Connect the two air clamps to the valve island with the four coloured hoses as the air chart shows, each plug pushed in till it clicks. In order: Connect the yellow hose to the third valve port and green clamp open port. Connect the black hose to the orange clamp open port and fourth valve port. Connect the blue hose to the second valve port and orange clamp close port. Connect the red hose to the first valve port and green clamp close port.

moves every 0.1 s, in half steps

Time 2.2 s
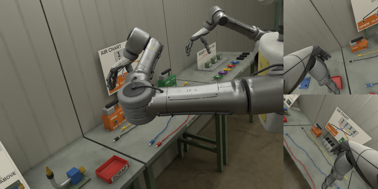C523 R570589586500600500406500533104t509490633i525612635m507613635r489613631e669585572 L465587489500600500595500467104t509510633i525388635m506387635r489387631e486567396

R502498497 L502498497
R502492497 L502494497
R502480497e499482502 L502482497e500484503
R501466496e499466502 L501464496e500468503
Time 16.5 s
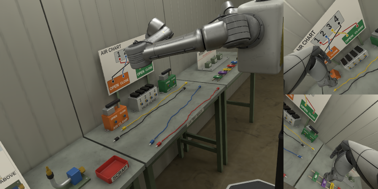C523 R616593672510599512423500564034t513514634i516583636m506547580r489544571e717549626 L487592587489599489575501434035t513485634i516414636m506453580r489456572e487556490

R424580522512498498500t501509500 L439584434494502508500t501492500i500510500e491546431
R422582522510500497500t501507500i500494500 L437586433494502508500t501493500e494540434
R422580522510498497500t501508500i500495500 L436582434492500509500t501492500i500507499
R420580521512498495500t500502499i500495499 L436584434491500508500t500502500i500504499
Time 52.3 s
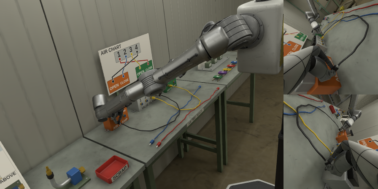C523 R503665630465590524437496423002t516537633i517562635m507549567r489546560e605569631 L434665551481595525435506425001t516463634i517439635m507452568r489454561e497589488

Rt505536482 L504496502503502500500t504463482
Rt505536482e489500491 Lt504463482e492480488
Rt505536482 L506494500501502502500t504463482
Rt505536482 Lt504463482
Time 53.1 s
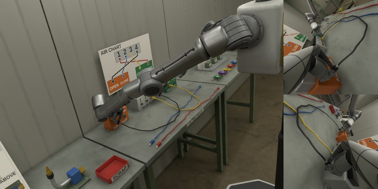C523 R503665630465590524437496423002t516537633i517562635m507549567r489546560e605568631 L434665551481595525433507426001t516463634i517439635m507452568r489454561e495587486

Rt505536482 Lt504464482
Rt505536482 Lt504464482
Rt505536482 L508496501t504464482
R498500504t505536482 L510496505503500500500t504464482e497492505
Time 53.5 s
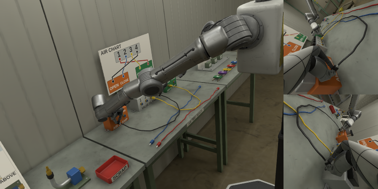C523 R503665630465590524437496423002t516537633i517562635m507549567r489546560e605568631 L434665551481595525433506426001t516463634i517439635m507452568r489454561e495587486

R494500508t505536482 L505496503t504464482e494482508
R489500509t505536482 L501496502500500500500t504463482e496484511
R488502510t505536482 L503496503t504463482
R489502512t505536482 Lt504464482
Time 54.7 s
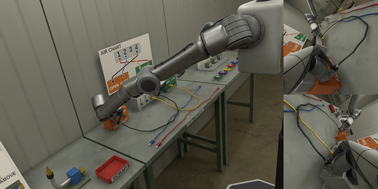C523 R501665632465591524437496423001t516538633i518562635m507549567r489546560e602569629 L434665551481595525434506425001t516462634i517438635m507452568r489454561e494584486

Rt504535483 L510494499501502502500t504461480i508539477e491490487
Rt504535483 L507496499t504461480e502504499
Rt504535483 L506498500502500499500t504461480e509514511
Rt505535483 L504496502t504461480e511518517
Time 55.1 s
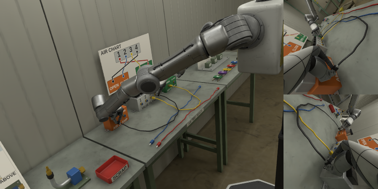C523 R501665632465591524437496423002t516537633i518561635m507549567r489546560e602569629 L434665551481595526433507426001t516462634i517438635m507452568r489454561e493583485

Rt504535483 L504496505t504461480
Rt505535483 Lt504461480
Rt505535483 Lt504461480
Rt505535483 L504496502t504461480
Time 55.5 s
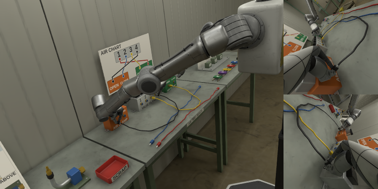C523 R501665632465591524437496423002t516537633i518561635m507549567r489546560e602569629 L434665551481595526434507426001t516462634i518438635m507452568r489454561e494584486

Rt505535483 Lt504461480
Rt505535483 Lt504461480
Rt505536482i507464479 Lt504461480
R497502503t505537481i507463478 L511498501t504461480
R500502500t505537481 L512496498t504461480e498506488
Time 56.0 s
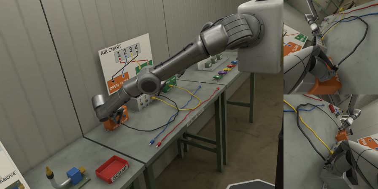C523 R501665632465591524437496423002t516537633i518561635m507549567r489546560e602569628 L434665551481595526434507426001t516463634i517439635m507452568r489454561e494584486

Rt505537481 Lt504461480e498510488
Rt505537481 Lt504461480
R497502503t505537481 L507496499t504461480e505506509
R494502505t505537481 L504496502t504461480e507506518
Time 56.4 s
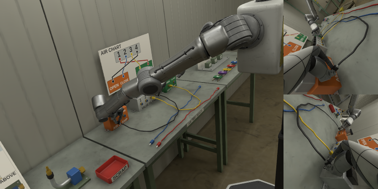C523 R501665632465590524437496423002t516537633i518561635m507549567r489546560e602569629 L434665551481595526434507426001t516463634i517438635m507452568r489454561e494585485

Rt505537481 L504494505t504461480e507506515
R494502505t505537481 Lt504461480
R494502505t505537481 Lt504461480
Rt505537481 Lt504461480
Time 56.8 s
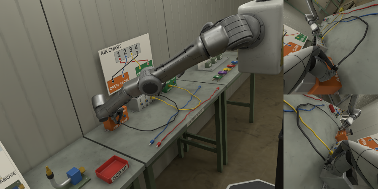C523 R501665632465591524437496423002t516537633i518561635m507549567r489546560e602569629 L434665551481595526434507426001t516463634i518438635m507452568r489454561e495586486

Rt505537481 L506498500t504461480
Rt505537481 L507500496500500500500t504461480e492488491
Rt505537481 L510498497t504461480e484480482
Rt504537481 L510496499t504461480e490486485
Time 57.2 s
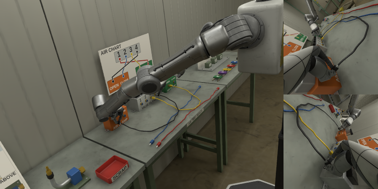C523 R501665632465591524437496423002t516537633i518561635m507549567r489546560e602569629 L434665551481595526434507425001t516463634i517439635m507452568r489454561e493583484

Rt504537481i507463478 L508498501t504461480e500502500
Rt504537481 L506500500t504461480e510514515
Rt505538481 L503498503t504461480e517520523
Rt504537481 L502496506t504461480e514514520
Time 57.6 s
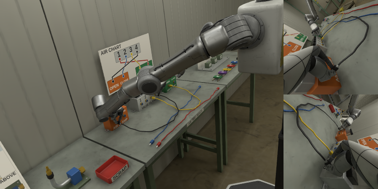C523 R501665632465591524437496423002t516537633i518561635m507549567r489546560e602569629 L434665551481595526434507426001t516462634i517438635m507452568r489454561e494584485

Rt504537481 Lt504461480e508508509
Rt504537481 Lt504461480
Rt504537481 Lt504461480
Rt504538481 Lt504461480
Rt504538481 L505498503t504461480
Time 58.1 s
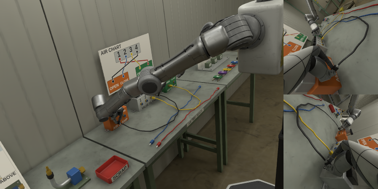C523 R501665632465591524437496423002t516537633i518561635m507549567r489546560e602569629 L434665551481595526434507425001t516462634i518438635m507452568r489454561e495585486

R498500501t504537481 L510498502t504461480e502502496
R502498499t504537481 L510496499t504461480e499502490
R503498497t504537481 L510494497t504461480e494496484
R505498496t505537481 Lt504461480e493488485
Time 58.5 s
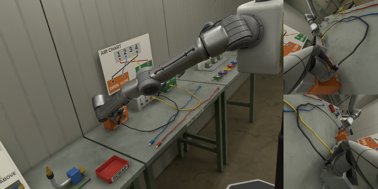C523 R501665632465590524437496423002t516537633i518561635m507549567r489546560e602569629 L434665551481595526434507425001t516463634i517439635m507452568r489454561e494584484

R505498496t505537481 L512492498t504461480e496494493
Rt505537481 Lt504461480e503504500
Rt505538481 Lt504461480
Rt505538481 L510494497t504461480
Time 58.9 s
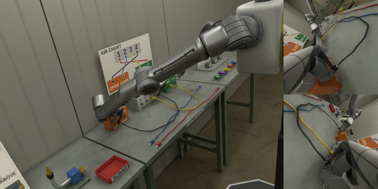C523 R501665632465590524437496423002t516537633i518561635m507549567r489546560e603569630 L434665551481595526434507425001t516463634i517439635m507452568r489454561e492583481

Rt505538481 Lt504461480
Rt505538481 Lt504461480
Rt505538481 Lt504461480
Rt503529488i505471485 Lt503470487i506531484
R505496496t501510497i502489496 Lt501489497i502511496
R504494499t500499500i500501500 Lt500501500i500499500
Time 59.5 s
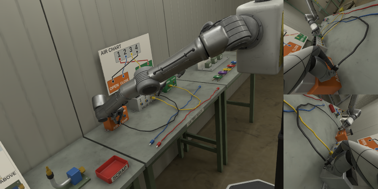C523 R501665632465590524437496423003t516536634i518562635m507549567r489546560e603568630 L434665551481595526434507426003t516464634i517438636m507452568r489454561e492583481

hold
R504496499 Li500499500
Rt500500499i500500499 Lt500500499
Rt500498499i500502499 Lt500502499i500498499
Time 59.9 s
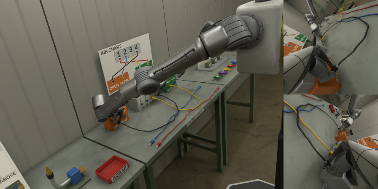C523 R501665632465590524437496423006t516534633i518564635m507549567r489546560e603568630 L434665551481595526434507426006t516466634i517436636m507452568r489454561e492583482

Rt499495500i499508500m500499503r500499503 Lt499505499i499493499m500501503r500501503
Rt499495501i498508501m500499505r500499506 Lt499507500i499491499m500500505r500501506
Rm499499509r500499507 Lt499504501i499494500m500503506r500501506
R504498499t500499500m499500505r500499506 Lt500501501m499501507r500501506
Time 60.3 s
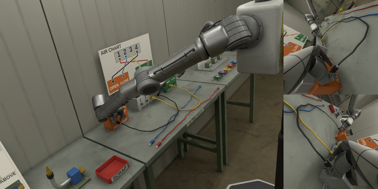C523 R501665632465590524437496423015t515529634i516572636m507547574r489545566e603568630 L434665551481595526434507426015t515472634i516428635m507454574r489455567e492583482

Rt500501500m500501504r500499505 Lm499499505r500501505
Rm500500502r500499504 Lm500499504r500501504
Ri500499500m500500502 Lt500499500
Rm500500502 Lm500500502
Rm500500502 Lm500500502
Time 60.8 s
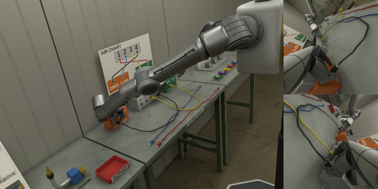C523 R501665632465590524437496423014t515530634i516572636m507547578r489544571e603568630 L434665551481595526434507426014t515470634i516428635m507453579r489456571e492583482

Rm500500502 L509498495500498503500
Rm500500502 L512500492504498507500
L515498490506496510500
R505498496 L514500488506496513500
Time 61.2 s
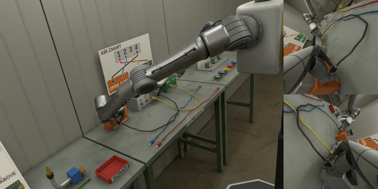C523 R501665632465590524437496423013t515530634i516572636m507547580r489544571e603568630 L435665550475593527435505424014t515470634i516428635m507453580r489456571e489578474

L513498491506496513500
L510500494505496509500
L509500495505498506500
L509500498504498505500
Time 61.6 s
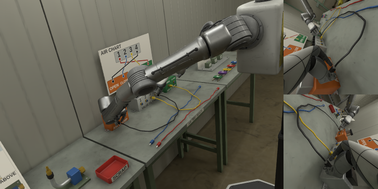C523 R501665631465590524437496423013t515530634i516572636m507547580r489544571e603568630 L436666549469590530436504423014t515470634i516428635m507453580r489456571e488576466

hold
hold
L504496499
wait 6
Lt501497500i500502500
Lt501496500i500503500
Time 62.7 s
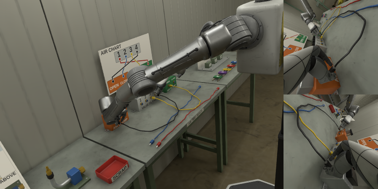C523 R501665631465590524437496423013t515530634i516572636m507547580r489544571e603568630 L436666549468590530437504423013t515470634i516428635m507453580r489456571e488576464

Li500503500
Lt501497500i500504500
Lt500497500
Lt500497500i500504500
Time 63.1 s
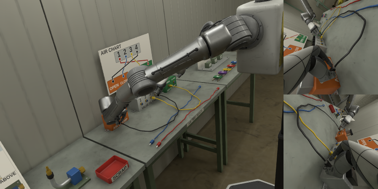C523 R501665631465590524437496423013t515530634i516572636m507547580r489544571e603568630 L436666549468590530437504423006t516465634i517432635m507453580r489456571e487576464

Lt500497500i500504500
Lt500497500i500504500
Lt500501500i500502500
Lt501487496i502513496m500500499r500500499
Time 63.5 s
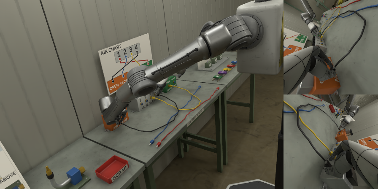C523 R501665631465590524437496423013t515530634i516572636m507547580r489544571e603568630 L436666549468590530437504423004t516464634i517435636m507453580r489456571e487576464

L504498499t503473489i505526489m500500497r500500497
Lt504463482i507535481m500500496
Lt504464482i507534481r500500497
Lt504464482i507535481m500500497r500500497
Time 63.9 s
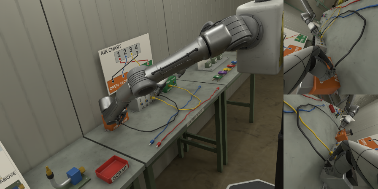C523 R501665631465590524437496423013t515530634i516572636m507547580r489544571e603568630 L436666549468590530437504423000t517461633i517437635m507453576r489456568e488576464

Lt504464482m500500497r500500497
Lt504464482m500500497r500500497
Lt504464482m500500497r500499497
L504496502t504464482m500500497r500499497
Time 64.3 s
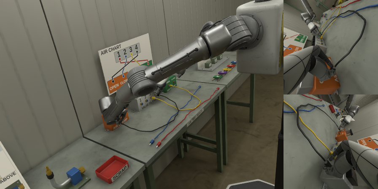C523 R501665631465590524437496423013t515530634i516572636m507547580r489544571e603568630 L436666549468590530437504423000t517461633i517437635m507453572r489456564e488576464

L500496506t504464482m500500497r500499497
L495498507t504464482m500500497
L492498509t504464482m500499497r500499498
L489498512t504465483
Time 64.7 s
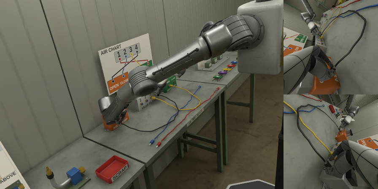C523 R501664631465590524437496423013t515530634i516572636m507547580r489544571e603568630 L436666549469590530437504423000t517461633i518437635m507452569r489455561e488577466

L486500514500500503500t504465483m500499499r500498499
L485500516t504465483
L483498517t504465483
L481498518t504465483
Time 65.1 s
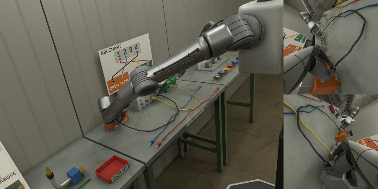C523 R502664631465590524437496423013t515530634i516572636m507547580r489544571e603569630 L435666549469590530436503423000t517461633i518437635m507452568r489453560e489578469

Lt504465483
Lt504465483
Lt504464482
Lt504464482
L494500508t504464482
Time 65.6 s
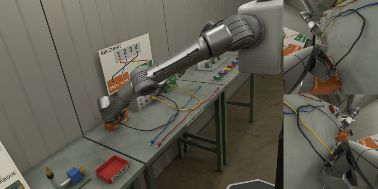C523 R501664631465590524437496423013t515530634i516572636m507547580r489544571e603569630 L434666550468590530436503423000t517461633i518437635m507452568r489453560e489579470

L500500506t504464482
L504498502t504464482
L507498499t504464482
L509498498t504464482
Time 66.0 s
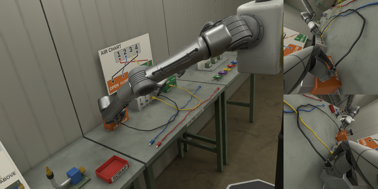C523 R501665632465590524437496423013t515530634i516572636m507547580r489544571e603569630 L435666550468590530437503423001t517461633i518437635m507452568r489453560e488577467

Lt504464482
Lt504464482
Lt504464482
Lt504464482
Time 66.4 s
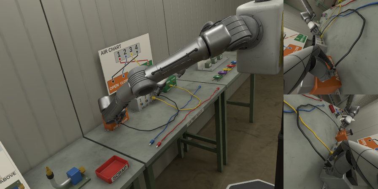C523 R501665632465590524437496423013t515530634i516572636m507547580r489544571e603568630 L435666550468590530437503423001t517461634i518437635m507452568r489453560e488577466

L507496499t502481493i503519493
L506496500t500501500i500501500
Li500499500
L504494499
L504494499t500499499i500500499
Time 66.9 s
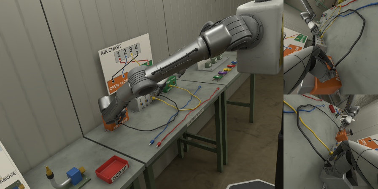C523 R501665631465590524437496423013t515530634i516572636m507547580r489544571e603568630 L435665550468590530437503423004t516464634i518435636m507452568r489453560e488577466

Lt500500499i500500499
Lt499504500i499496500m500500501
Lt499507500i499492500m500501505r500502505
hold
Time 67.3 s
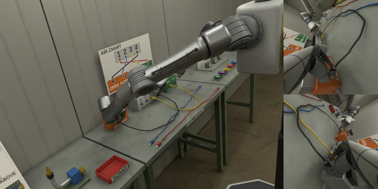C523 R501665631465590524437496423013t515530634i516572636m507547580r489544571e603568630 L435665550468590530437503423010t516467634i517431635m507452570r489454561e488576466

R507488496500502500500 L507488496500498500500t499503500i499498500m499501508r500501506
R512472492500504500500 L513470491500496500500r500501506
R523456491500508500500 L523452483500490500500t500500501m500500502r500501505
R535442489500512500500 L533438474500484500500m500500502r500502504
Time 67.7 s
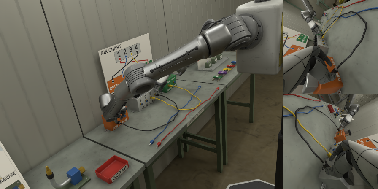C523 R503660630466590525434496425013t515530634i516572636m507547580r489544571e607564634 L437660548467590529439503420014t515471634i516428635m507453577r489456569e486570459

R549444495500516500500 L545442464500474500500m500500502r500501502
R559460508500522500500 L553456457500464500500
R567478519500526500500 L557474456502456499500m500500502
R567488527500530500500 L556486458502454499500m500499502
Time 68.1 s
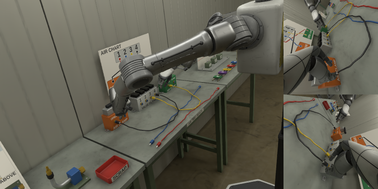C523 R514651632470590531424497436013t515530634i516572636m507547580r489544571e620558641 L447651539460590520461503408014t515471635i516428635m507454579r489457571e485559441

R574494534500534500500 L553492457502456499500
R588496541500540500500 L549492458500458500500
R600496546500544500500 L549494458500458500500
R604494548501544502500 L550496460500458500500
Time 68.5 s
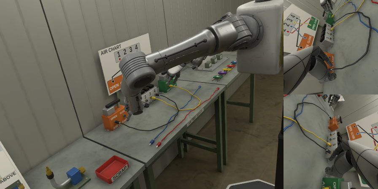C523 R532650640480590538409497459013t515530634i516572636m507547580r489544571e640562646 L457650530457590507492504400014t515471635i516428635m507453580r489457571e488555431

R604494548501546502500 L548496461500458500500
R601496548500546500500 L547496460498458501500
R600498549502546499500e572500499 L544496460498458501500
R600496549502546499500e566496497 L544496460498458501500
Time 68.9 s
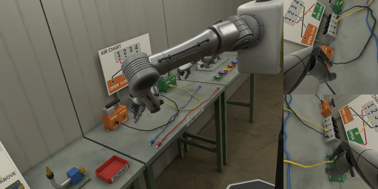C523 R554649651493590542400496491013t515530634i516572636m507547580r489544571e660564646 L466649521457590493523504403014t515471635i516429635m507453580r489457571e490555426

R596496547502544499500e560492496 L546496461500456500500
R589498543502540499500e551492496 L547498460498456501500
R576500537502536499500e540496495 L547500460498456501500
R566506531500532500500e532500494 L544504460498454501500
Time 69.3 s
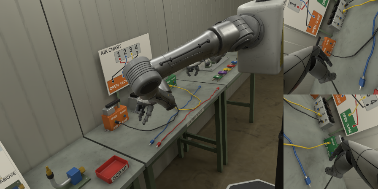C523 R573649660506590543402496521013t515530634i516572636m507547580r489544571e672562645 L476649512461590480552504415014t515471635i516429635m507453580r489457571e491559425

R553512526500528500500e519508494 L540512463498456501500
R541520520502526499500e507512496 L535520470497460500500
R529534512502524499500 L524534479497464500500
R516546507502522499500 L514548488497470500500
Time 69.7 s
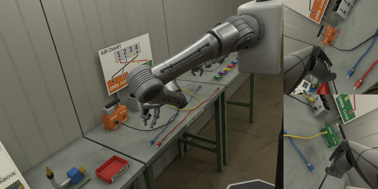C523 R582653665514590541408496540013t515530634i516572636m507547580r489544571e675564644 L483653505469590470575504434014t515471635i516429635m507453580r489457571e492568428

R507552502502518499500 L505554496498478501500
R503544500502514499500 L502548499500484500500e503538529
R502530499500508500500 L503532500500488500500
hold
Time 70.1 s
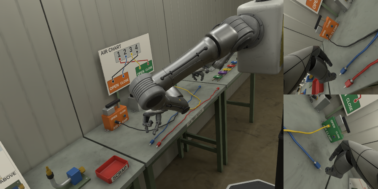C523 R583663665519590539413497549013t515530634i516572636m507547580r489544571e672572643 L484662505474590465583503445014t515471635i516429635m507453580r489457571e492576433

L502502499
hold
hold
hold
hold
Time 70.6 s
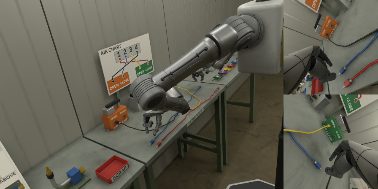C523 R583663665519590539413497549013t515530634i516572636m507547580r489544571e672573643 L484663504474590465584503445014t515471635i516429635m507453580r489457571e492577434

L502498499
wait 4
R499498498 L499500498
hold
hold
hold
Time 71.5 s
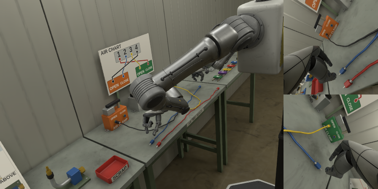C523 R583663665519590539413497549013t515530634i516572636m507547580r489544571e672573643 L484663505474590465584503445014t515471635i516429635m507453580r489457571e492577434

R502512496501502502500 L500510497
R502524496501504502500 L499524496501498502500
R502536493502506499500 L499536496501496502500
R502538493502508499500e481528493 L499540496501494502500
